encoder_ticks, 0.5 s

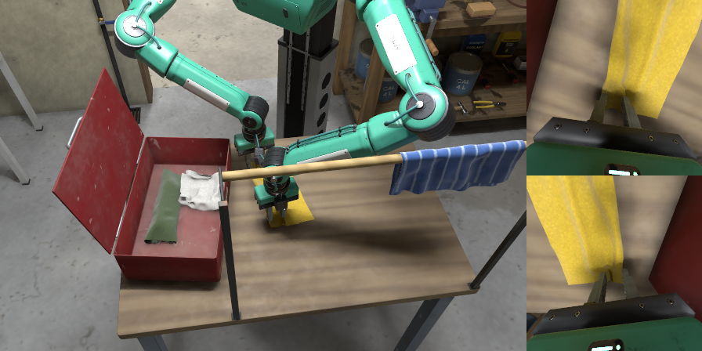R joints 71 -5 -122 93 -114 63 55, 353 118 26, 1 0 -100, 82 -57 1, 28. L joints 67 50 -111 104 62 -58 -61, 471 280 25, 0 1 -100, -82 58 0, 28. Torso joints 810. Base. Camera 1095 692 1091, -52 -38 -77, -59 81 0
2853,1989,663,3111,751,2770,2674,28,2810,2622,790,3229,2756,1384,1355,28,810,0,0,2048

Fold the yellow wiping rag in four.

2838,1985,656,3090,745,2761,2665,25,2795,2613,789,3211,2745,1396,1357,23,810,0,0,2048
